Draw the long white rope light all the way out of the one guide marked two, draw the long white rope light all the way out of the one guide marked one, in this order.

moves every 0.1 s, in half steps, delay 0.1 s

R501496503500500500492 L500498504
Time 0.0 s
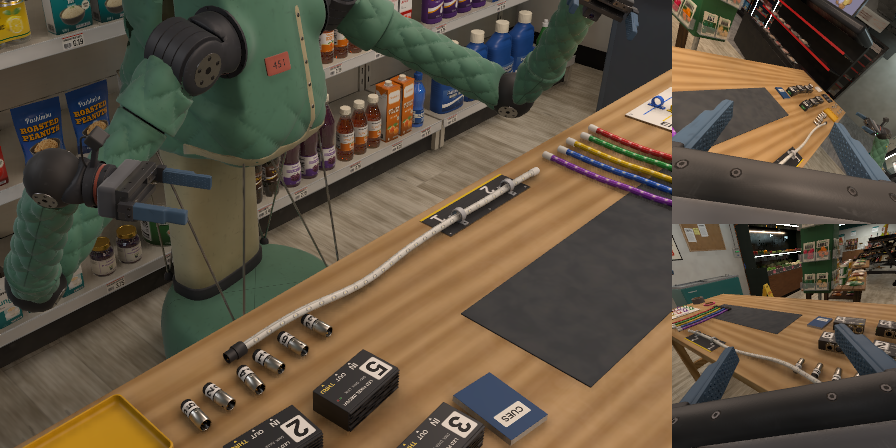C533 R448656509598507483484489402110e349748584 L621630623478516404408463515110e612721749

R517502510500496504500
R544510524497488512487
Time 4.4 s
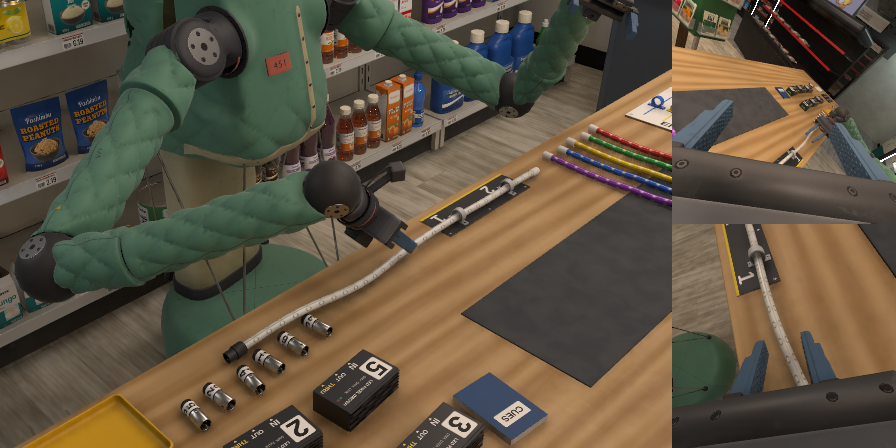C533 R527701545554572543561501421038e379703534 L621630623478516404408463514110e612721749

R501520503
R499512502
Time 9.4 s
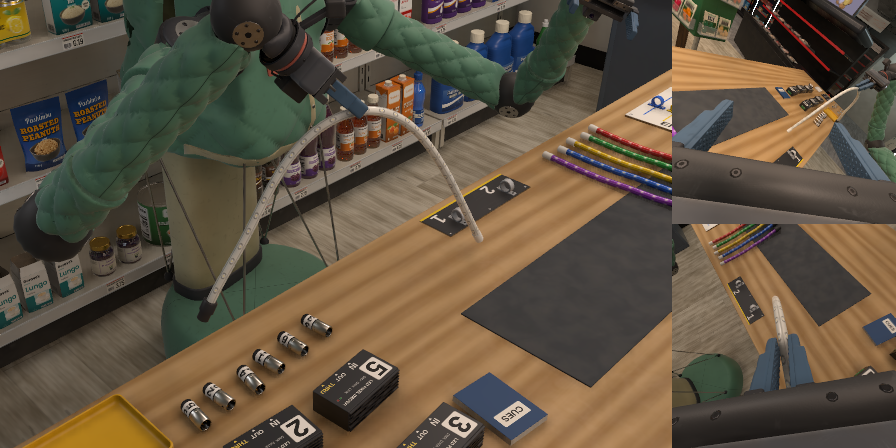C533 R506623514565571528539501408011e387674525 L621630623478516404408463514110e612721749

hold
hold
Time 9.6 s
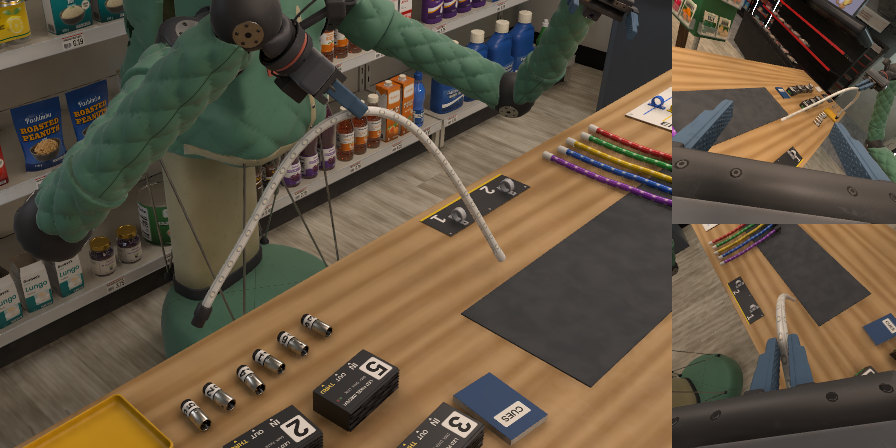C533 R506623514565571528539501408011e387674525 L621630623478516404408463514110e612721749

hold
hold
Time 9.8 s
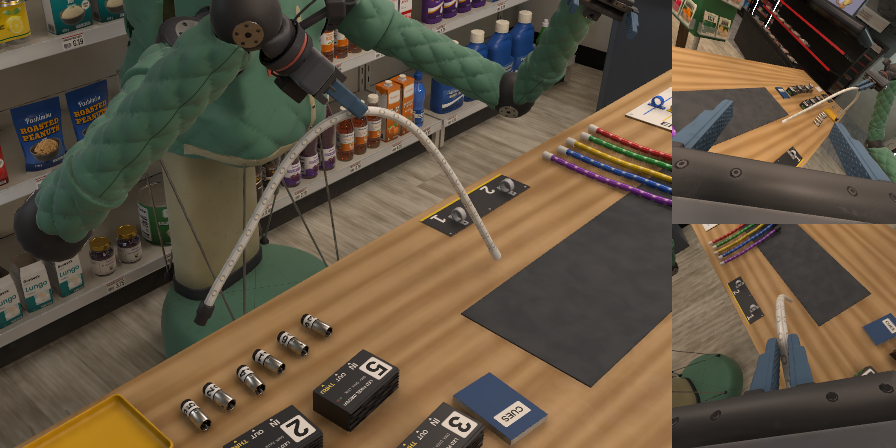C533 R506623514565571528539501408011e387674525 L621630623478516404408463514110e612721749

hold
hold
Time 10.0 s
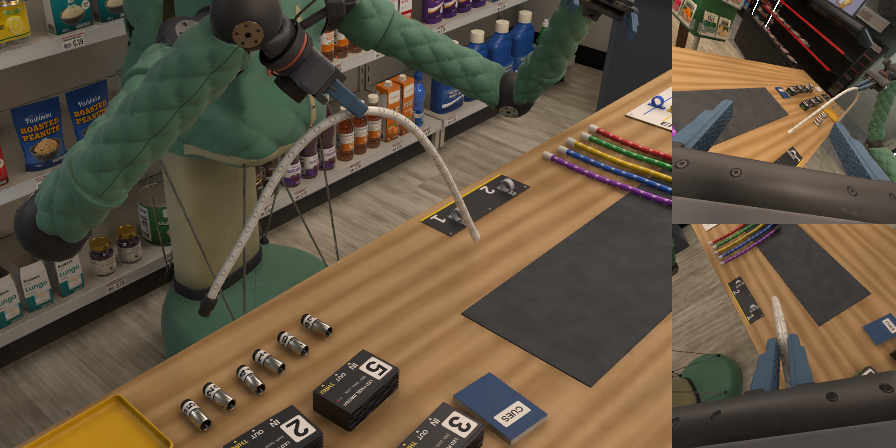C533 R506623514565571528539501408011e387674525 L621630623478516404408463514110e612721749

hold
hold
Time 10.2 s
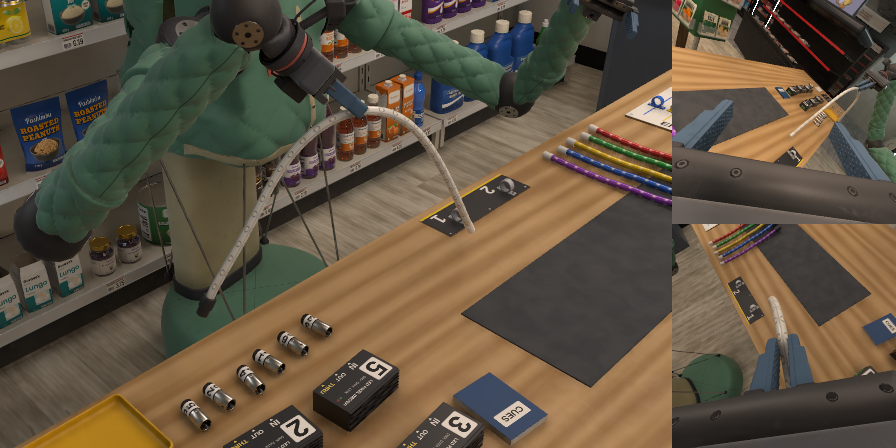C533 R506623514565571528539501408011e387674525 L621630623478516404408463514110e612721749

hold
hold
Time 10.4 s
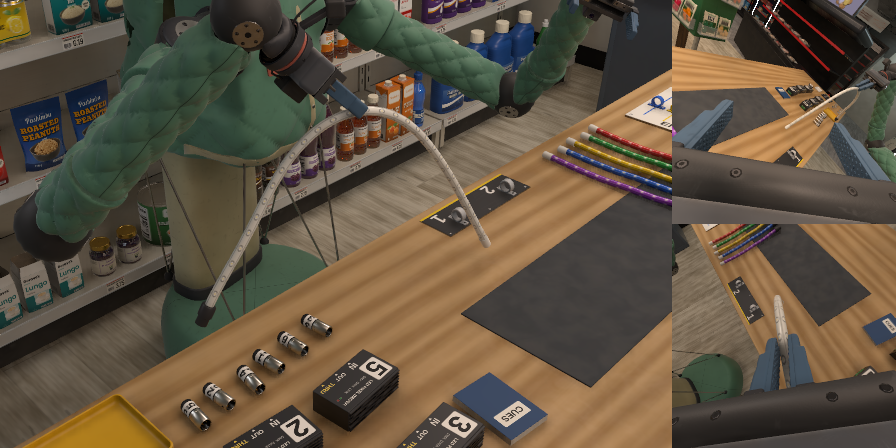C533 R506623514565571528539501408011e387674525 L621630623478516404408463514110e612721749

hold
hold
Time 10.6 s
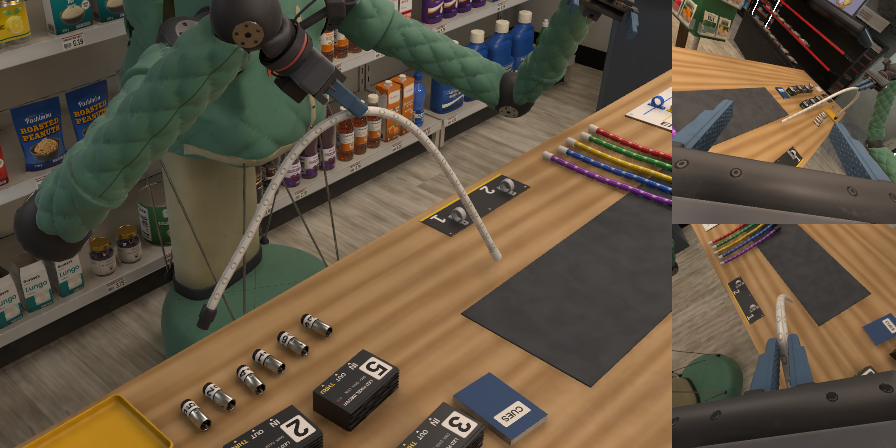C533 R506623514565571528539501408011e387674525 L621630623478516404408463514110e612721749

hold
hold
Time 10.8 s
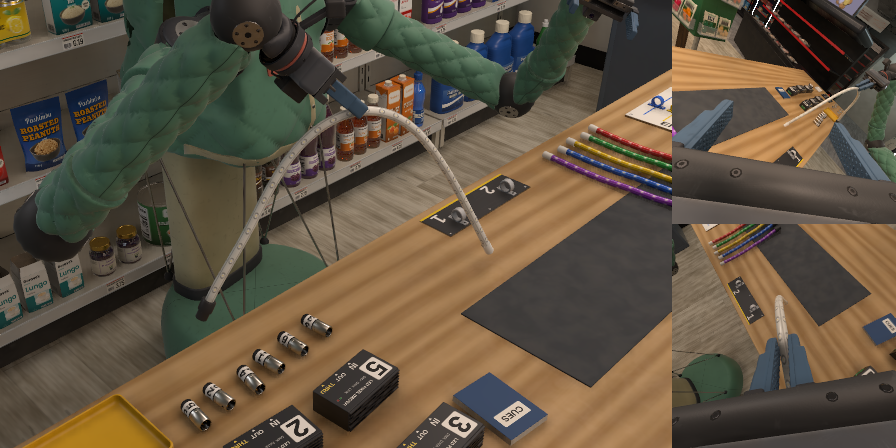C533 R506623514565571528539501408011e387674525 L621630623478516404408463514110e612721749

hold
hold
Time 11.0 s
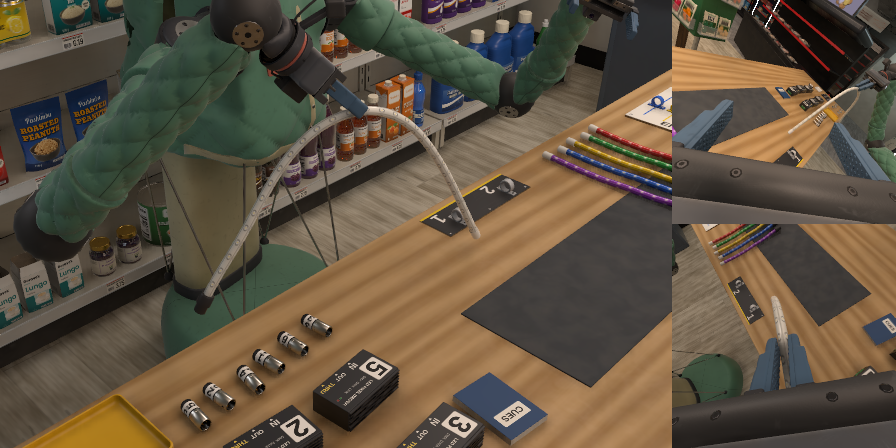C533 R506623514565571528539501408011e387674525 L621630623478516404408463514110e612721749

hold
hold
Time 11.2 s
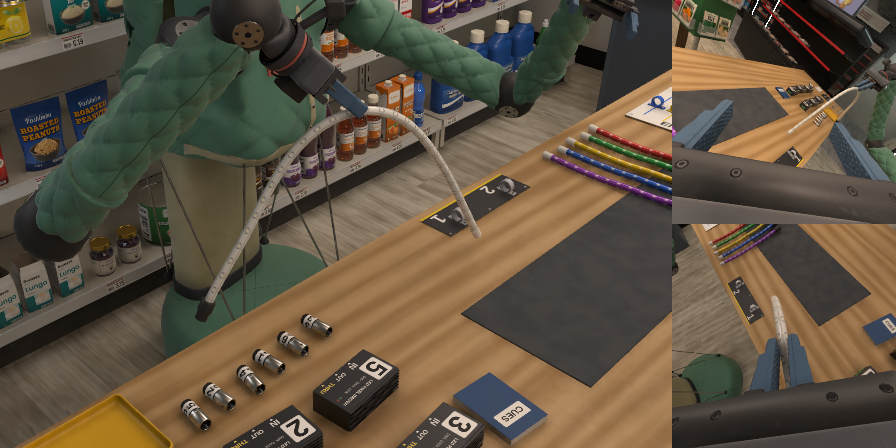C533 R506623514565571528539501408011e387674525 L621630623478516404408463514110e612721749

hold
Re498494499
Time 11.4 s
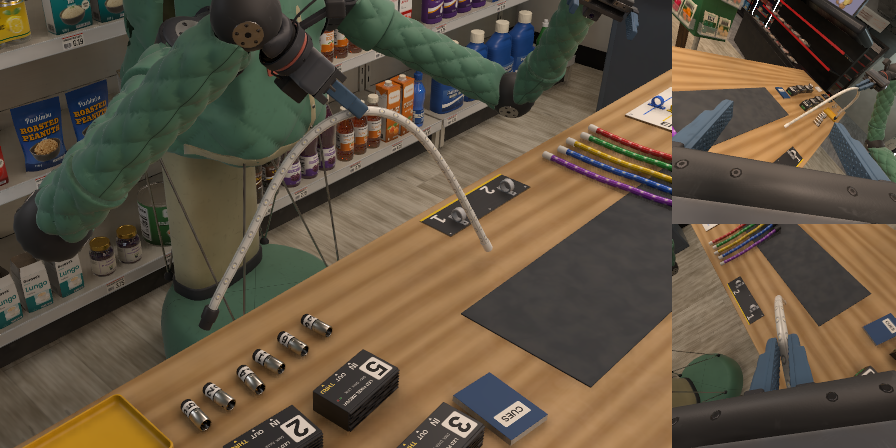C533 R506623514565571528539501408011e387674525 L621630623478516404408463514110e612721749

Re483476502
Re475468504
